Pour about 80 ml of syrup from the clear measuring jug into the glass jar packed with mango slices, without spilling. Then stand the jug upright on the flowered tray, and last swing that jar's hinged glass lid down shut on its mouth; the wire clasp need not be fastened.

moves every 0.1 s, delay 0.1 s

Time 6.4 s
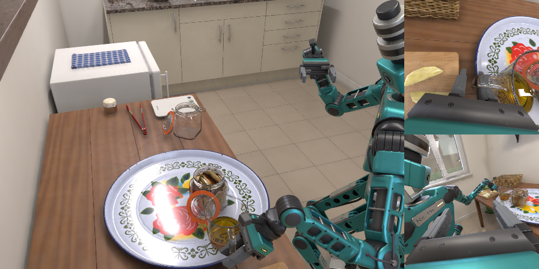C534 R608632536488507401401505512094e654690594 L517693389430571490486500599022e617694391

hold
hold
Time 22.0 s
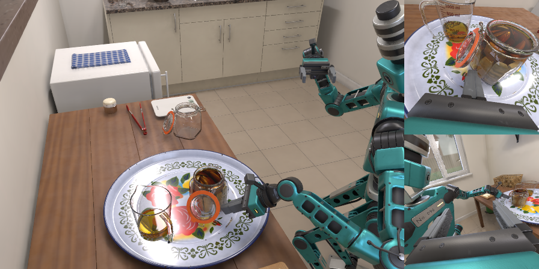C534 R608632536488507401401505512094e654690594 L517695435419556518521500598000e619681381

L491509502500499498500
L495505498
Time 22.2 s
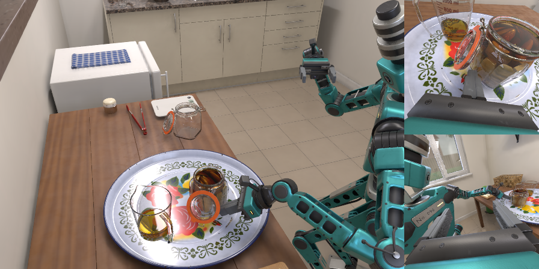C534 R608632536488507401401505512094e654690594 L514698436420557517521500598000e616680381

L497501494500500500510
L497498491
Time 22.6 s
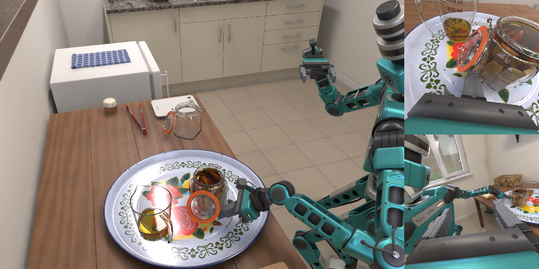C534 R608632536488507401401505512094e654690594 L513698433420557517521500598000e615680381

L495491490500500500538
L495490490
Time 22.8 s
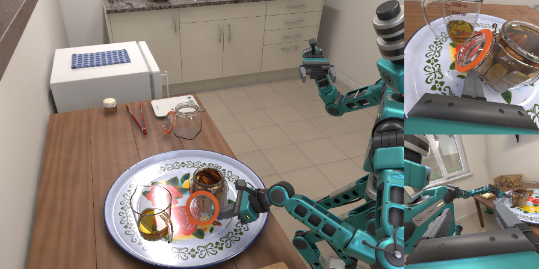C534 R608632536488507401401505512094e654690594 L512696430420558517521500598000e616679381

L496489491500500500540
L497489493500500500540e499492496
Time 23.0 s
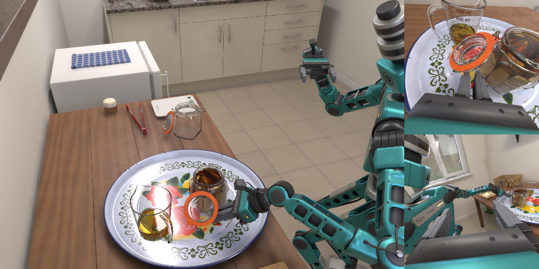C534 R608632536488507401401505512094e654690594 L511694428420557517521500598016e616678380

L498488495500500500539
L499487497500500499500
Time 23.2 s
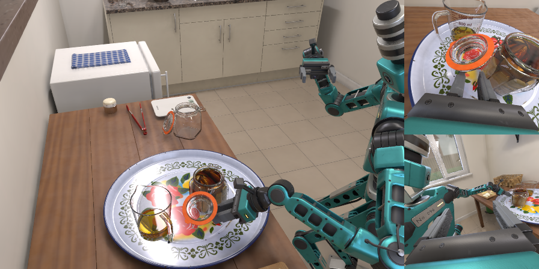C534 R608632536488507401401505512094e654690594 L510691427420557517521500598034e615676379

L500485498499500498500
L500481499499500498500
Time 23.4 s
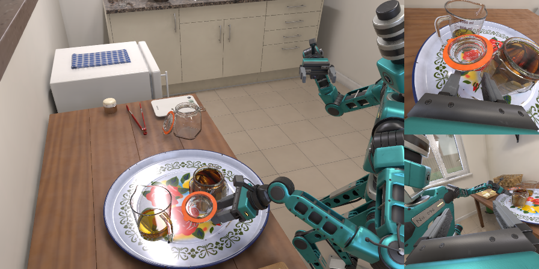C534 R608632536488507401401505512094e654690594 L510688426421558517521500598052e615675379

L500479500499500498500
L500476501500500497500
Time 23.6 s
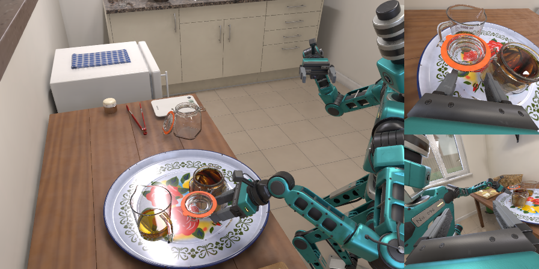C534 R608632536488507401401505512094e654690594 L510684426422560516521500598060e613673378

L500475502499501496494
L500475502499501496500
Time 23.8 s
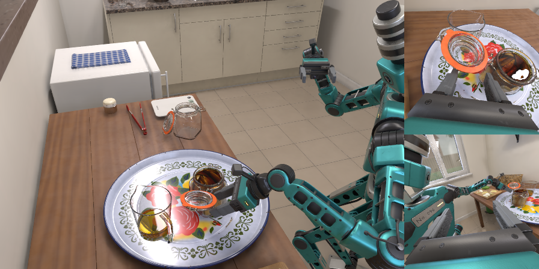C534 R608632536488507401401505512094e654690594 L510679426423562516521500598060e611670378

L500476503499500496482
L500477505499500496500
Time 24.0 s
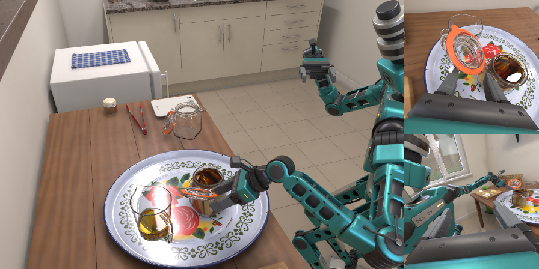C534 R608632536488507401401505512094e654690594 L510674426426565516521500598053e608666378

L499479508499500496489
L500483510499500496500
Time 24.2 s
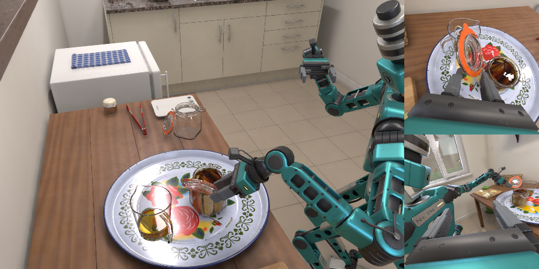C534 R608632536488507401401505512094e654690594 L511669428428567516521500598038e605662378

L502486512499500496500
L503490514499500495500
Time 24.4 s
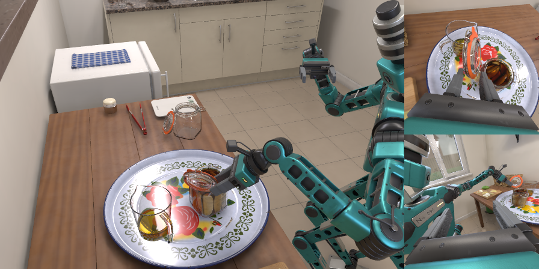C534 R608632536488507401401505512094e654690594 L511665430430570515521500598038e602656378

L503493515499500495504
L503496514499500497500
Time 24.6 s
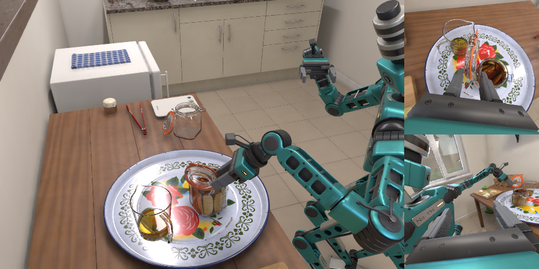C534 R608632536488507401401505512094e654690594 L511663433432572514521500598038e599651378

L503499513499500498517
L504502513500501498500
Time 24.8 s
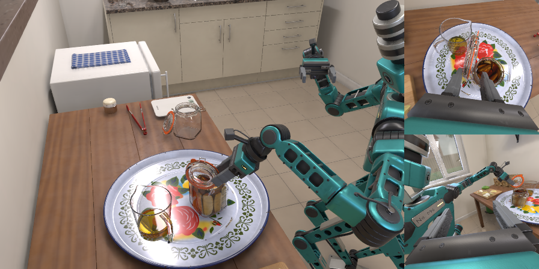C534 R608632536488507401401505512094e654690594 L512662436434574514521500598046e598646379

L503504512500500497516
L503505510500500497500
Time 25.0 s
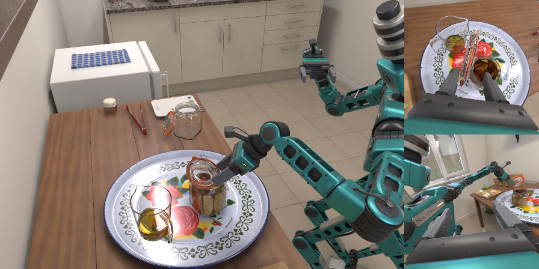C534 R608632536488507401401505512094e654690594 L513663439435575514521500598059e597643379

L502506510499500498513
L503508509
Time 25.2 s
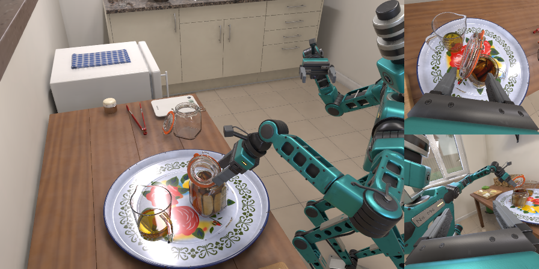C534 R608632536488507401401505512094e654690594 L513664441437576514521500598071e596640380

L503510509
L503511508
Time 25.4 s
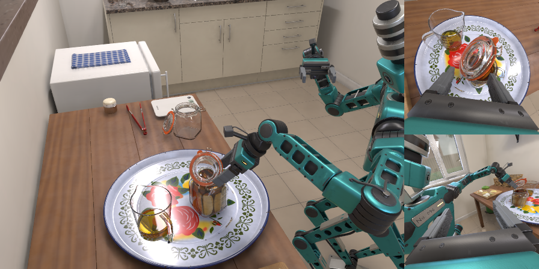C534 R608632536488507401401505512094e654690594 L514666443437577513521501598076e595638380

L502512506
L502513504
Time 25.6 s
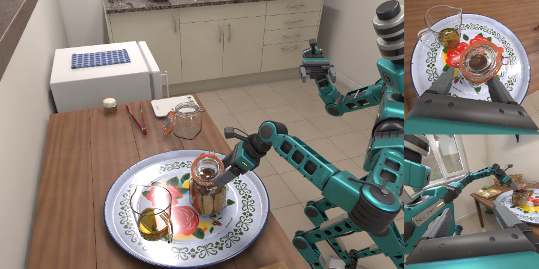C534 R608632536488507401401505512094e654690594 L514669445437577513521500598077e594637381

L503512502
L504511500
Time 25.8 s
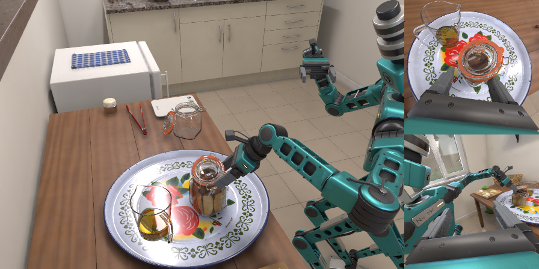C534 R608632536488507401401505512094e654690594 L515672446437577513521501598077e594637381

L504510499
L504509499
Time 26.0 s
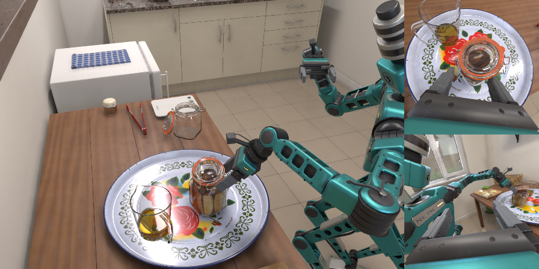C534 R608632536488507401401505512094e654690594 L516674446437577513521500598077e595638380

L504507499
L505507498
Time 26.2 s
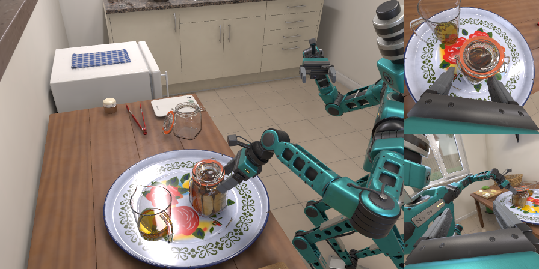C534 R608632536488507401401505512094e654690594 L517675446437576513521500598077e595640380

L504507498
L504507498
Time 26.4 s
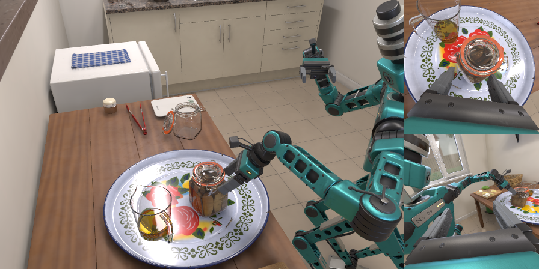C534 R608632536488507401401505512094e654690594 L518676446437576514521500598077e596642379

L504506498
L506506498
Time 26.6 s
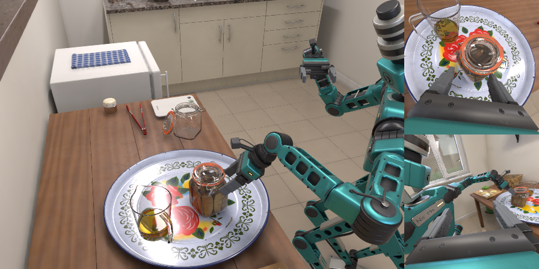C534 R608632536488507401401505512094e654690594 L519677445437576514521500598076e597644379

L506501499
hold
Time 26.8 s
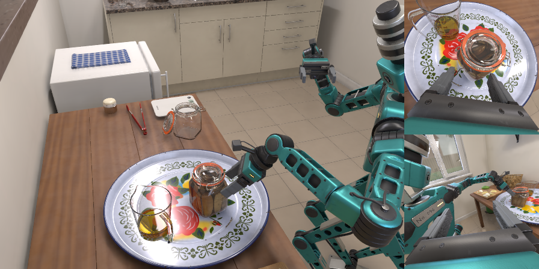C534 R608632536488507401401505512094e654690594 L520678445437577513521500598076e597646379

hold
L500500500
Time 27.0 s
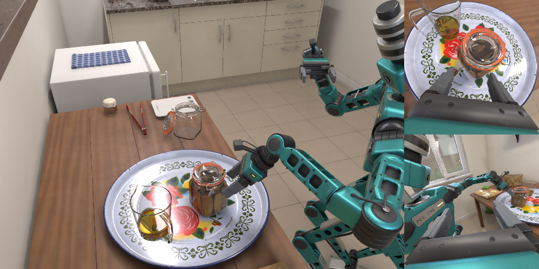C534 R608632536488507401401505512094e654690594 L521678445437577513521500598076e598647379

hold
L501499500500500500503
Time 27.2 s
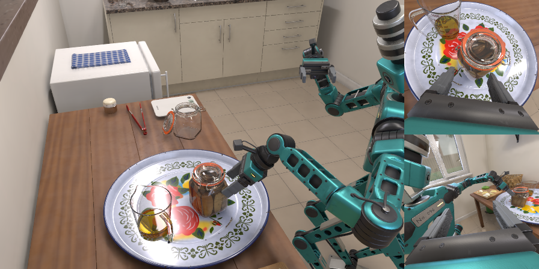C534 R608632536488507401401505512094e654690594 L521678445437577513521500598076e598647379

L507494498
L513488497500500500510
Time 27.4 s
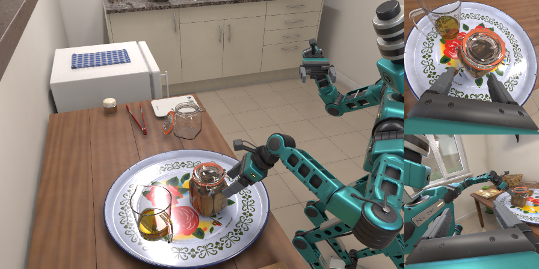C534 R608632536488507401401505512094e654690594 L521678445437577513521500598076e598647379

L520482496e508515497
L524478495500500500505e508515498
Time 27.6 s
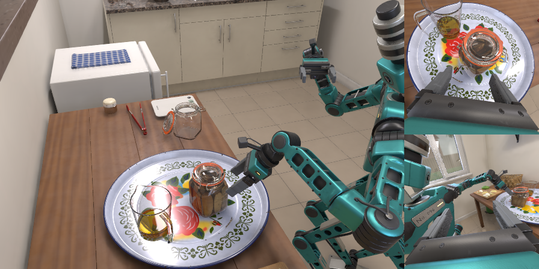C534 R608632536488507401401505512094e654690594 L525674444437577513521500598086e599650378

L524478494e507513498
L521480495500500500503
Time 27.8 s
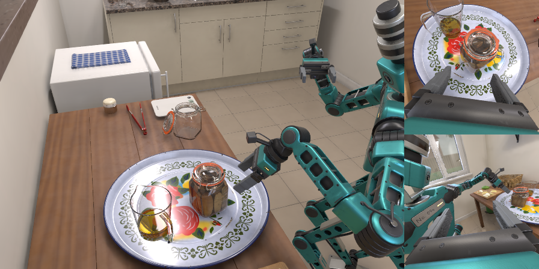C534 R608632536488507401401505512094e654690594 L530669443437576513521500598091e601654378

L517485497
L512488498
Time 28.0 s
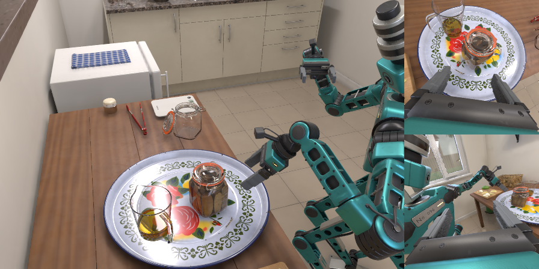C534 R608632536488507401401505512094e654690594 L535665442437576513521500598094e602656377

L507494498
hold
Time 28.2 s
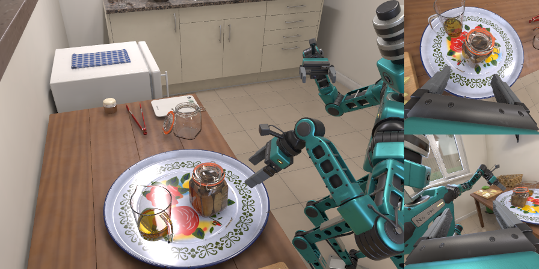C534 R608632536488507401401505512094e654690594 L537663441437576513521500598094e602657377

hold
hold
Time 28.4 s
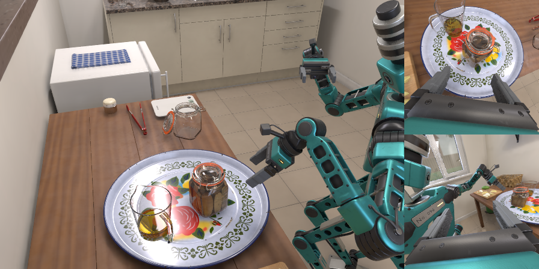C534 R608632536488507401401505512094e654690594 L537663441437576513521500598094e602657377

hold
hold
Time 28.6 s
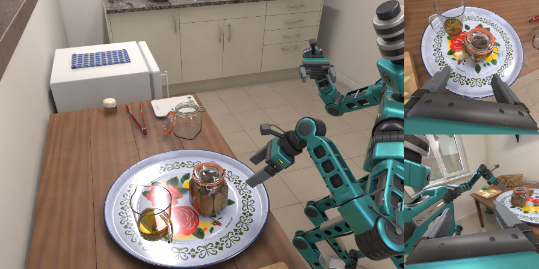C534 R608632536488507401401505512094e654690594 L537663441437576513521500598094e602657377

hold
hold
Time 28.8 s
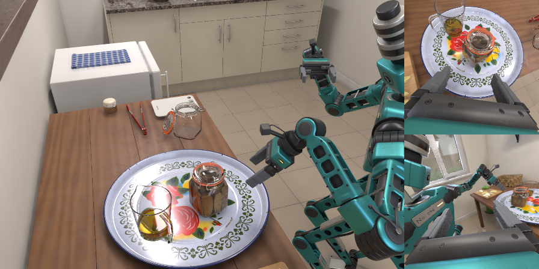C534 R608632536488507401401505512094e654690594 L537663441437576513521500598094e602657377

hold
hold
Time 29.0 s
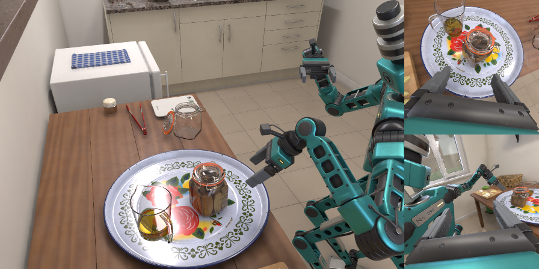C534 R608632536488507401401505512094e654690594 L537663441437576513521500598094e602657377

hold
hold
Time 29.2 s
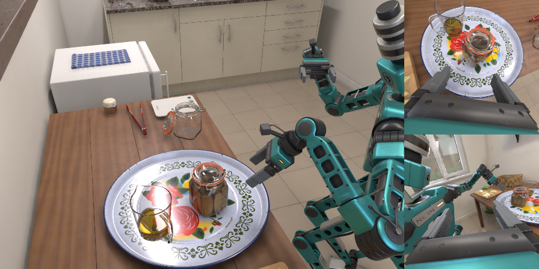C534 R608632536488507401401505512094e654690594 L537663441437576513521500598094e602657377

hold
hold
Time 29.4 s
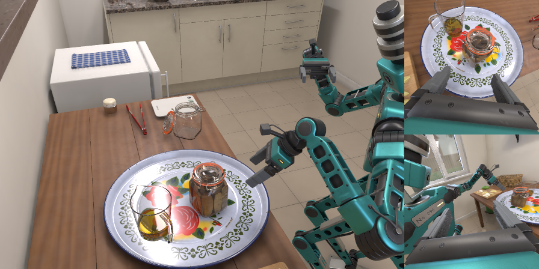C534 R608632536488507401401505512094e654690594 L537663441437576513521500598094e602657377

hold
hold
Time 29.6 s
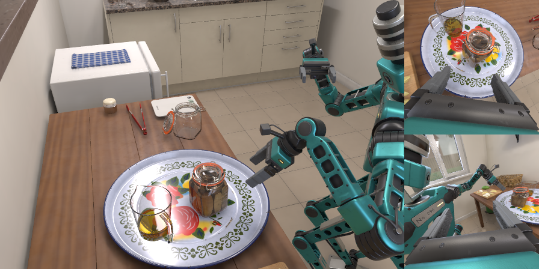C534 R608632536488507401401505512094e654690594 L537663441437576513521500598094e602657377

done
